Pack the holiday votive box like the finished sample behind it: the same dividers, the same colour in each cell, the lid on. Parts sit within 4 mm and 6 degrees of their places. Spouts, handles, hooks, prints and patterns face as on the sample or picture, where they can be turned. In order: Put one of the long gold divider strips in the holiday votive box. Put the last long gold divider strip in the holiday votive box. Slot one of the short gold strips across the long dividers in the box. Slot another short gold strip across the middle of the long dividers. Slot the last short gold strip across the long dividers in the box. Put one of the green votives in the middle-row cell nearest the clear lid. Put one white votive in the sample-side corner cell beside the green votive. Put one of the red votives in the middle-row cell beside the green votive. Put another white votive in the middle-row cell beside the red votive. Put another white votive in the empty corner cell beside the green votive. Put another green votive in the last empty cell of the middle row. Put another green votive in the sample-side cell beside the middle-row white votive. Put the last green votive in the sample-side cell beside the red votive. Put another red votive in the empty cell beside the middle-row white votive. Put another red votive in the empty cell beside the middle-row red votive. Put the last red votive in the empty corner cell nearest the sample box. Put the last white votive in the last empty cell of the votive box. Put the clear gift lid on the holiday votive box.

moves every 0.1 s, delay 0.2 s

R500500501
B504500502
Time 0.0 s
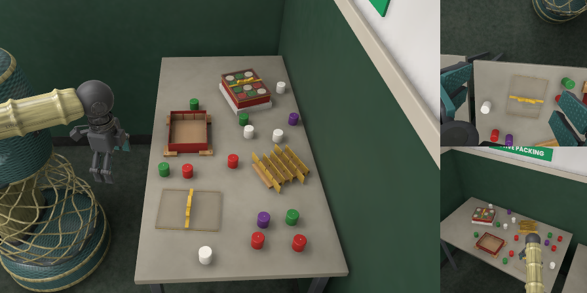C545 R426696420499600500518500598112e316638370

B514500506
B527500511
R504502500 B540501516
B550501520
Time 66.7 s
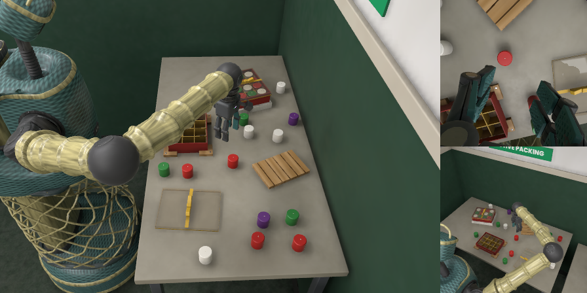C545 R509728489500600501445500416062e438661391

R538498460500519499500e500504496
R538498460499519499500e501504498
R538498460499519499500e503504501
R538499460499519499500e505505503
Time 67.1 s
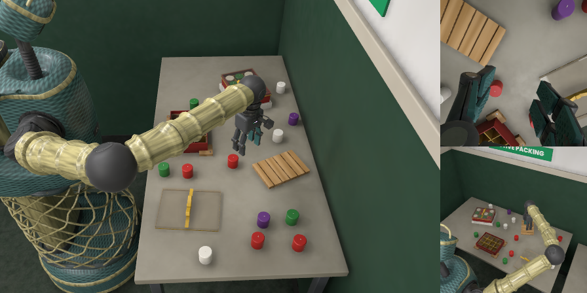C545 R523727473499600501426500433062e437663388

R538501460499519499500e507506504
R538504460499519499500e509508506
R537510462500519499500e511511507
R535519464500518499500e514514508
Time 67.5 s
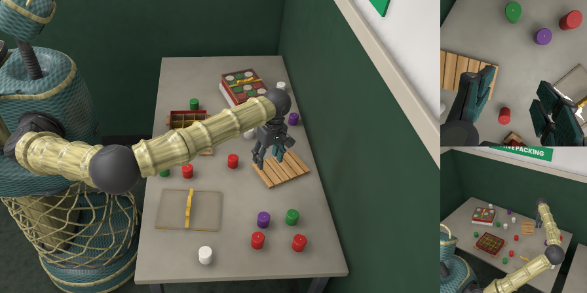C545 R540727455499600501410500457062e439666389

R531529467499516499500e514518506
R527539473499513499500
R520547480499509499500
R513551488499506499500
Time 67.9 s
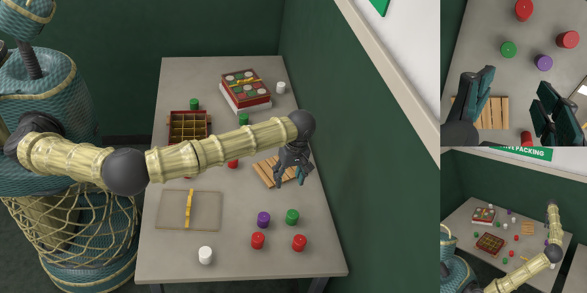C545 R557734436500600501401500486062e444672392

R507546494499504499500e509522499
R504536498
R501523500
R499509501500500500500
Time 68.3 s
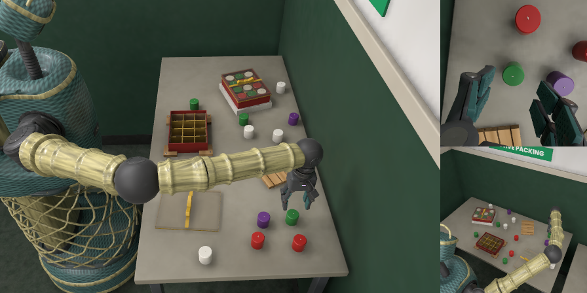C545 R563752430500600500400500496062e449681393

hold
hold
hold
hold
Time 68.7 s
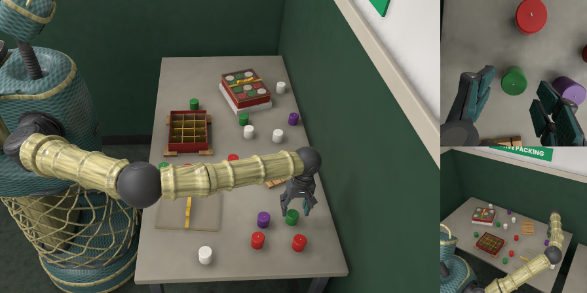C545 R563761429500600500400500497062e450684393

hold
hold
R500499501
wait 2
R499508501
R499515501
R499517500
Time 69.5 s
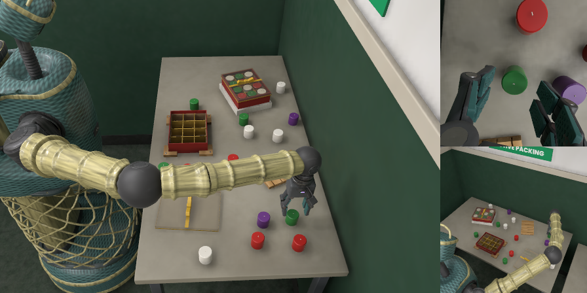C545 R563761430500600500400500497062e450684393

R500512500
R499506501
hold
hold
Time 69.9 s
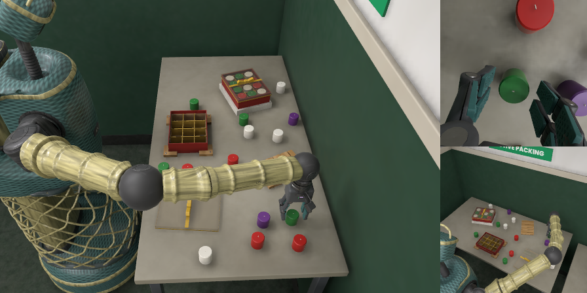C545 R563767430500600500400500497062e450686392

R500500500500500500468
hold
hold
hold
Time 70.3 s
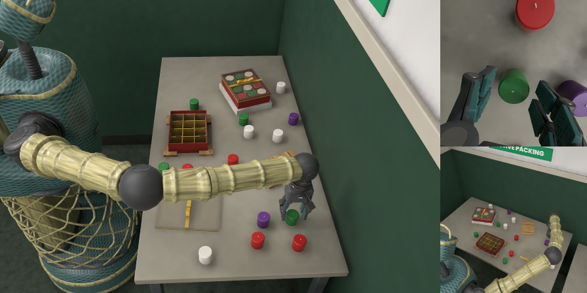C545 R563767430500600500400500497051e450686392

R499498501
R498485502e497496498
R495472505e494489497
R485465515e490481495
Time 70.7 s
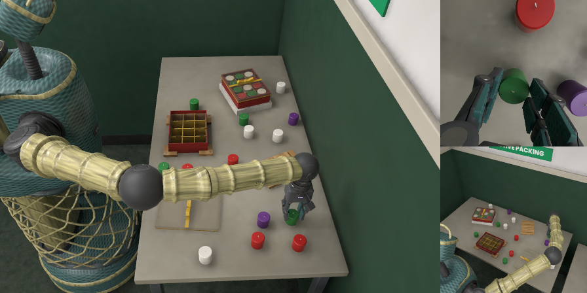C545 R563767430500600500400500497041e450686392

R475466525e486476493
R467475532e485479491
R463484535
R461493537
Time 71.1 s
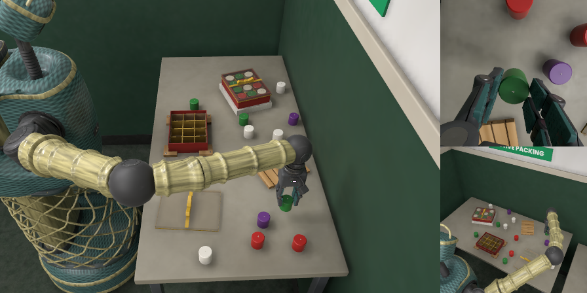C545 R555753437501600500400501497041e446679390

R461497539
R460500539e491490495
R460500538501499501500e493492496
R461500538e494492498
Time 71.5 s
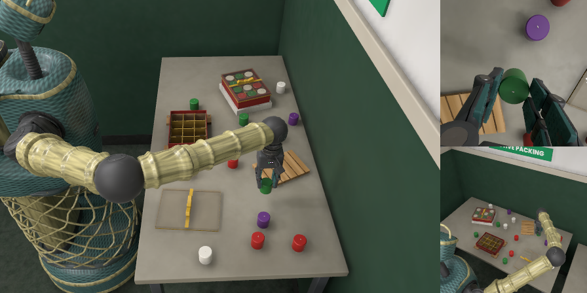C545 R539750453501600499400501497041e440671387

R460500539e495490501
R460501539e497489504
R460500538e498489506
R460500538e499489508
